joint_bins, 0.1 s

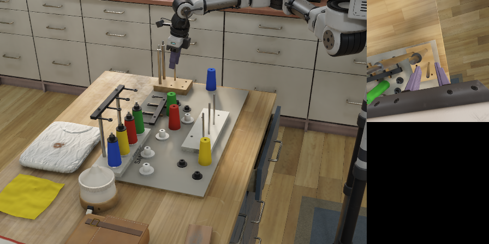R joints 54 95 -94 89 -90 78 35, 834 -93 106, 17 0 -98, 1 -100 0, 34. Torso joints 622. Base. Camera 234 1516 897, 28 -80 -52, -95 -33 -1

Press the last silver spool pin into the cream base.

128 128 128 128 128 128 128 1 128 128 128 128
